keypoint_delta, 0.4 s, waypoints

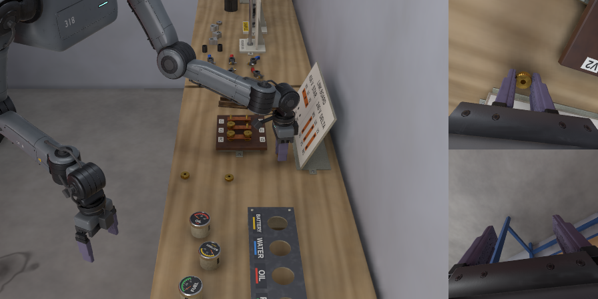R -329 942 888, 0 100 0, 43 0 90, 94. L 173 945 1271, 0 100 0, -11 0 99, 26. Base. Camera 1775, -1 59 81, 100 1 0

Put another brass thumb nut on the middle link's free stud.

R500500500 L480455530488499465511499536 B500500500
